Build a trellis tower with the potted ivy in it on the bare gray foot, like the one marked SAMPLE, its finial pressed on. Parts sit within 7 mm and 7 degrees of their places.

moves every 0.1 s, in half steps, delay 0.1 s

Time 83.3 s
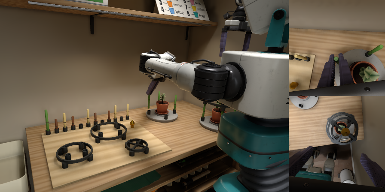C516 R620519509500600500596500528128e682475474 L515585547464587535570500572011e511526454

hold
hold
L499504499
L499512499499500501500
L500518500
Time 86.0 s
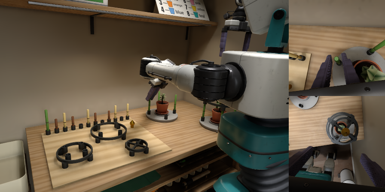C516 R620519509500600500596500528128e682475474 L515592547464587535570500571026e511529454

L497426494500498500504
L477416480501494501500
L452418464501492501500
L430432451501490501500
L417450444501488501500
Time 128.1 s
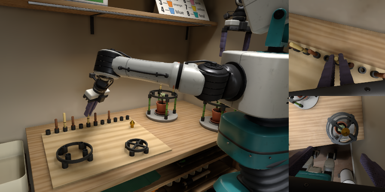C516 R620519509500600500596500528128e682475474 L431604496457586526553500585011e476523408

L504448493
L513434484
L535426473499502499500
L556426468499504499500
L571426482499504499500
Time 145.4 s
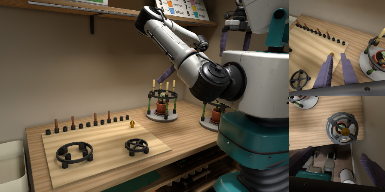C516 R620519509500600500596500528128e682475474 L521556492436573524535500594022e503488433

L420552430499468504500e457526475
L420552433499468504500e460530475
L420554436500468506500e460532475
L419556437499468504500e460534472
L417554441499470504500e460538469
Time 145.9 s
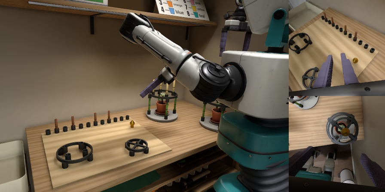C516 R620519509500600500596500528128e682475474 L499570473429570504506500600022e491497425

L417554444499470504500e457548467
L417556447499472504500e461546465
L416556449499472504500
L416554451501474504500
L415554456501476504500
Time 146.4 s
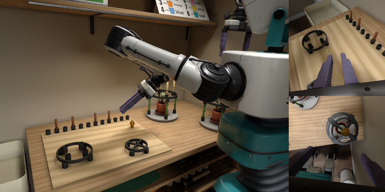C516 R620519509500600500596500528128e682475474 L475586458428568483478500598022e481508415

L412554458499476504500e471554458
L412554461497476503500e474564461
L411552463500478503500e481556465
L409548467500482503500e487546470
L413546471500484503500e491536477
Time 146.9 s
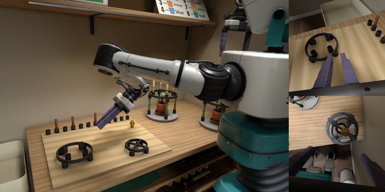C516 R620519509500600500596500528128e682475474 L451601447432566467456501590022e475523405

L422542477500486503500e496530490
L440534484500490503500e497526494
L462524488e497520492
L483512495501498501500
hold
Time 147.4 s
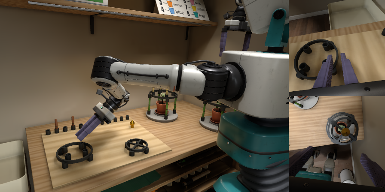C516 R620519509500600500596500528128e682475474 L434610441435564459447500585022e475529403

L501500504
hold
L499502501
L493508496
L486516492
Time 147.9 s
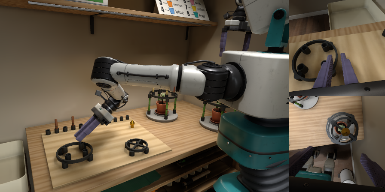C516 R620519509500600500596500528128e682475474 L434611441435564459447500585022e475529403

L477524486
L472528483e498518484
L476524485
L483518489
L490512493
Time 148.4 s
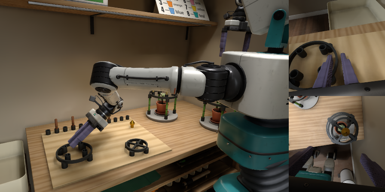C516 R620519509500600500596500528128e682475474 L428616437435564459447500585022e474532402

L494512494501502499478
hold
L497508497500500500500
hold
hold
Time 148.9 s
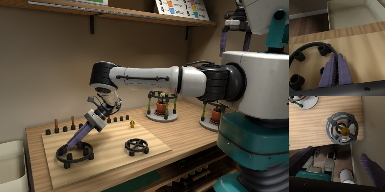C516 R620519509500600500596500528128e682475474 L427616436435564459447500585008e474533401

hold
L500492503
L501474504500502500500
L506446511500512500500
L516426521500522500500
L529418536500530500500
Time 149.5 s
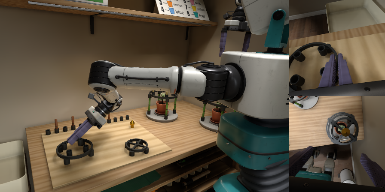C516 R620519509500600500596500528128e682475474 L428609438433565464453500588008e473530394

L539418546499534501500
L546422553499536501500
L549428556500536500500
L549436556500536500500
L549444556499538501500e501482499
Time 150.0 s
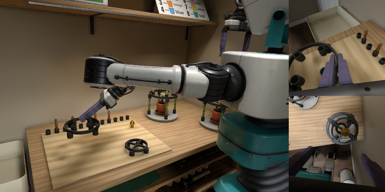C516 R620519509500600500596500528128e682475474 L440587452424565489485499599008e473526388

L549448556499538501500
L552450556500538500500
L553452555499538499500
L553456555499538499500
L553458555500538500500
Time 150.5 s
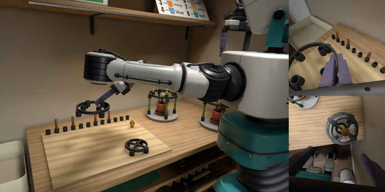C516 R620519509500600500596500528128e682475474 L454573467425564516521500598008e473522389

L553460555500538500500
L554462553500538500500
L554462553501538499500
L556464552500538500500e503482506
L556466552500538500500
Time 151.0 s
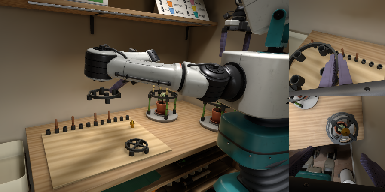C516 R620519509500600500596500528128e682475474 L470562483437564544557500582008e474519390

L557468553500538500500
L559470552500538500500
L559470552500538500500
L561470552501538499500
L563470553501538499500
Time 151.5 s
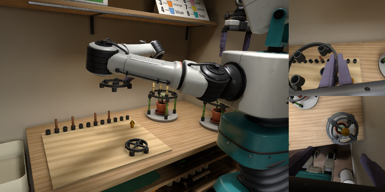C516 R620519509500600500596500528128e682475474 L485554496455565561581500559008e474516393

L563474550500538500500e504484516
L566476550501538501500e506482520
L566476550501538501500e506486523
L567478552500538500500e506486525
L570480552500538500500e507486530
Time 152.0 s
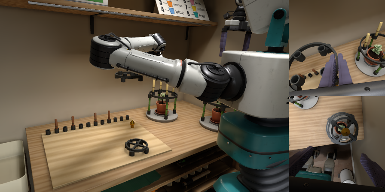C516 R620519509500600500596500528128e682475474 L503547511479565574596500527008e476512399

L571480553501538499500e510488535
L573484552501538499500e513488541
L574488553500538500500
L577490553501538501500
L581496554501538501500
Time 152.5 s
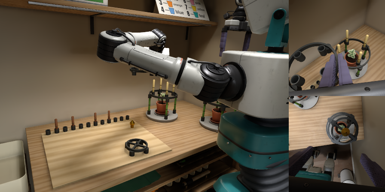C516 R620519509500600500596500528128e682475474 L523543525507565576600500491008e480509412

L584502554500538500500
L588512556501538499500
L587524554503536500500e533512566
L573538543501532501500e530518558
L557546531500526500500
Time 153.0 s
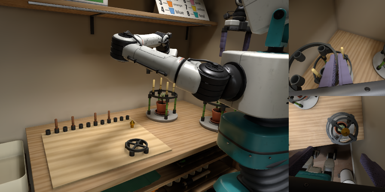C516 R620519509500600500596500528128e682475474 L546546540533565569590500457008e488511430

L534544517501518499500
L517536505503512500500
L506520500501506501500
hold
hold
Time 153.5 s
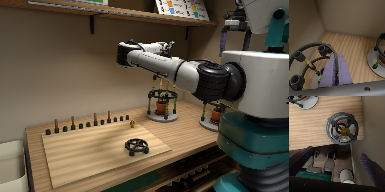C516 R620519509500600500596500528128e682475474 L553555544542564564584500445008e490516434

L499502499499504501500
L497506500499510504500
L497510500
L499514501
L499518499
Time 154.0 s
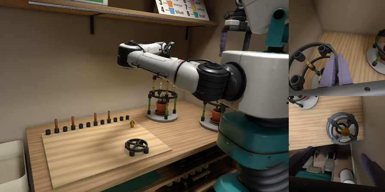C516 R620519509500600500596500528128e682475474 L553557544544565562581501442008e490518434

L499524499
L499530499
L499534499
L499534499
hold
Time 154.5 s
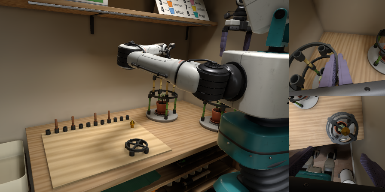C516 R620518508500600500596500528128e682475474 L553557544543564564581503442008e490518434

hold
L500516500
L501498499
L500492500
L500486500
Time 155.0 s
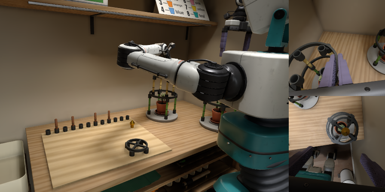C516 R620519509500600500596500528128e682475474 L553557543543565562581501442007e490518434

L497484497500510497500
L494488492499518496500
L494496494499512496500
hold
L500498500
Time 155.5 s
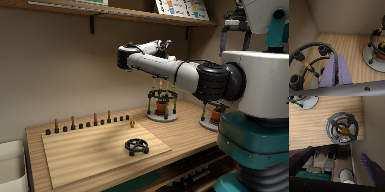C516 R620519509500600500596500528128e682475474 L552554542550565557576498435007e490520435

hold
hold
L499506501
L500512500501498501500
L500516500
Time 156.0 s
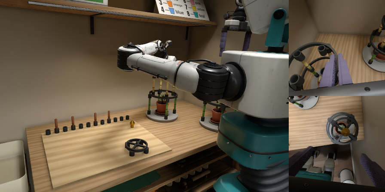C516 R620519509500600500596500528128e682475474 L552555543550565558576499435007e490520434

L500516500
L500518500
L500520500
L500516500
L500512500
